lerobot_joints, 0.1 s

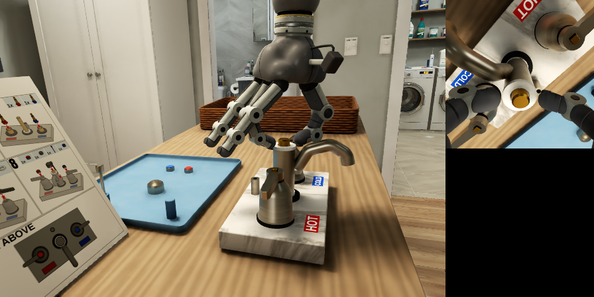R joints 29 10 34 134 -16 38 -48, 459 31 969, 6 5 -100, 67 74 7, 40, tips 0 -33 157, 30 123 158, 0 30 160, -30 123 158. Torso joints 778. Base. Camera 327 537 1117, 43 -86 -28, -90 -43 -5
{"j1.pos": 29.2, "j2.pos": 10.5, "j3.pos": 33.9, "j4.pos": 134.4, "j5.pos": -16.2, "j6.pos": 38.0, "j7.pos": -47.9, "grip.pos": 26, "thumb_x.pos": 0.0, "thumb_y.pos": -32.6, "thumb_z.pos": 157.4, "index_x.pos": 30.3, "index_y.pos": 122.9, "index_z.pos": 158.3, "middle_x.pos": 0.0, "middle_y.pos": 30.3, "middle_z.pos": 160.4, "ring_x.pos": -30.3, "ring_y.pos": 122.8, "ring_z.pos": 158.5, "t1.pos": 778.0, "forward.pos": 0.0, "left.pos": 0.0, "turn_left.pos": 0.0}

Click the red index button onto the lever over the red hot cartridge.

{"j1.pos": 29.9, "j2.pos": 8.7, "j3.pos": 34.5, "j4.pos": 134.1, "j5.pos": -14.9, "j6.pos": 40.2, "j7.pos": -50.1, "grip.pos": 26, "thumb_x.pos": 0.0, "thumb_y.pos": -32.2, "thumb_z.pos": 157.5, "index_x.pos": 30.3, "index_y.pos": 123.8, "index_z.pos": 157.3, "middle_x.pos": 0.0, "middle_y.pos": 29.9, "middle_z.pos": 160.3, "ring_x.pos": -30.3, "ring_y.pos": 124.2, "ring_z.pos": 157.3, "t1.pos": 778.0, "forward.pos": 0.1, "left.pos": 0.0, "turn_left.pos": 0.0}
